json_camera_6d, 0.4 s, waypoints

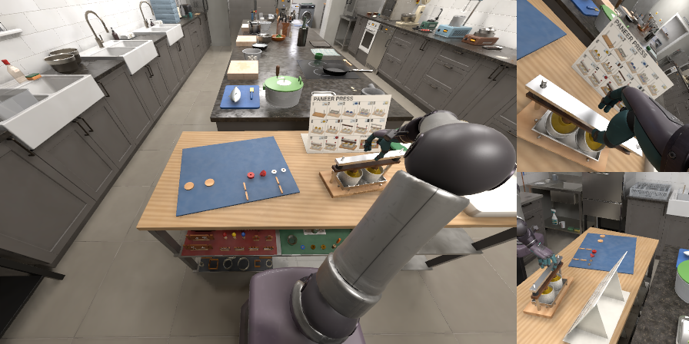R 469 -78 707, 3 65 76, -18 -74 65, 42, tips 15 18 124, 23 75 126, 6 76 126, -10 40 66, -21 39 59. Base. Head 0 48. Camera 1511, 0 -67 -74
{"arm": {"position": [0.469, -0.078, 0.707], "rotation": [-0.983, 0.157, -0.092, -0.179, -0.740, 0.649], "gripper": 0.042, "thumb": [0.015, 0.018, 0.124], "index": [0.023, 0.075, 0.126], "middle": [0.006, 0.076, 0.126], "ring": [-0.010, 0.040, 0.066], "little": [-0.021, 0.039, 0.059]}, "base": [0.000, 0.000, 0.000], "head": [-0.002, 0.836]}

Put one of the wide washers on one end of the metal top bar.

{"arm": {"position": [0.470, -0.082, 0.701], "rotation": [-0.983, 0.157, -0.091, -0.179, -0.739, 0.649], "gripper": 0.042, "thumb": [0.015, 0.018, 0.124], "index": [0.023, 0.075, 0.126], "middle": [0.006, 0.077, 0.126], "ring": [-0.010, 0.040, 0.066], "little": [-0.021, 0.039, 0.059]}, "base": [0.000, 0.000, 0.000], "head": [-0.003, 0.836]}
